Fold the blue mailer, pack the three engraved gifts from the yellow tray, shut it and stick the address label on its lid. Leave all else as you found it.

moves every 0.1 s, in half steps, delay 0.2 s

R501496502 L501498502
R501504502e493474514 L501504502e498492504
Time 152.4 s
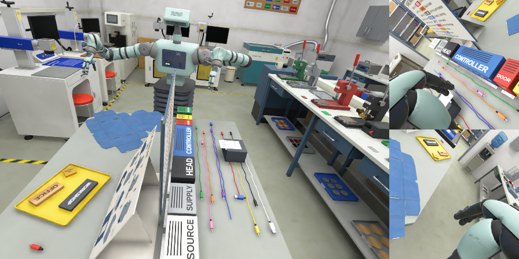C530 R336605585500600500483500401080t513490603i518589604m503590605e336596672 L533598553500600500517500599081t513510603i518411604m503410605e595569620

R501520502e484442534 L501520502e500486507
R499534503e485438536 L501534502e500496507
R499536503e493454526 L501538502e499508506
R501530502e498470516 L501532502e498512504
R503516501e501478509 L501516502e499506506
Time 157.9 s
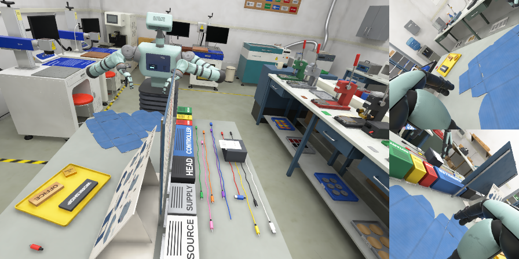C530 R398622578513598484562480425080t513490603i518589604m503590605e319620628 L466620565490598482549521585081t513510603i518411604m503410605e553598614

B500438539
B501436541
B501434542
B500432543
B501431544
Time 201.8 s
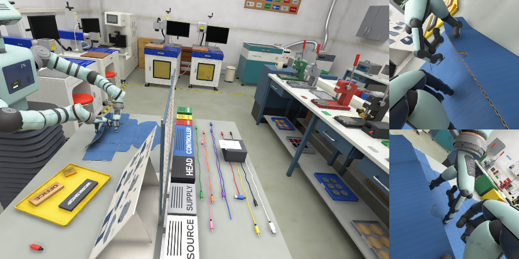C530 R385660498516598515571478567028t510511590i513567592m505537563e338606405 L395670521501600500478500598052t510505604i512417606m505462553e338618591

R450480471515486486500t501500500
R461480459507478493500t502500500
R469478449500470500500t503500500
R479482454498474504500
R492490477
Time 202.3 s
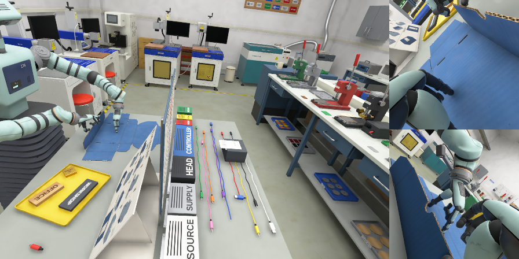C530 R373655492526592529560461570028t510511590i513567592m505537563e327608394 L395670521501600500478501598052t509505604i512418606m505462553e337618591

R497496495499496503500
hold
hold
R493498471489490498500t500495503i499506504
R485498441478478495500t500490509i499510509
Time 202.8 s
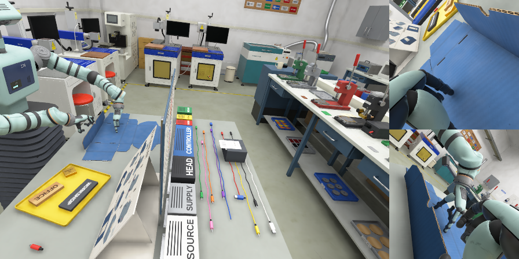C530 R370652486521593531552463577028t512511590i513567592m505537563e325597389 L395670521501600500478501598052t509505604i512418606m505462553e337618591

R481496431475474495500i500509508
R482498433473476496500
R482500433473476496500
R483502434473476496500
R490516442473476492500
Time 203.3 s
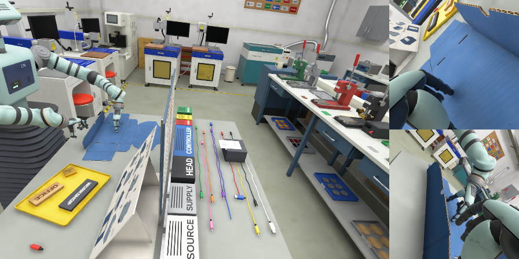C530 R366652471521596517536476590043t512502599i513578600m505537563e323578386 L395670521501600500478501598052t509505604i512418606m505462553e337618591

R496536454475476488500
R503554472478476485500
R511564483481480486500
R523554492488488489500
R533534500494494494500
